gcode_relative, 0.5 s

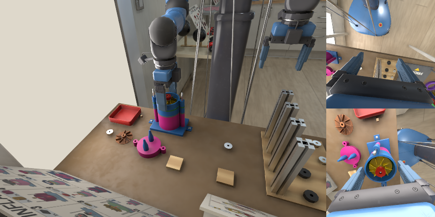R 368 -166 129, 0 0 -100, -100 1 0, 94. L 212 171 215, 0 0 -100, 0 100 0, 94. Base. Camera 830 22 462, -73 -33 -60, -36 93 -8

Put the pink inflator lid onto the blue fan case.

T1 G91 G1 X21.6 Y-5.0 Z34.4
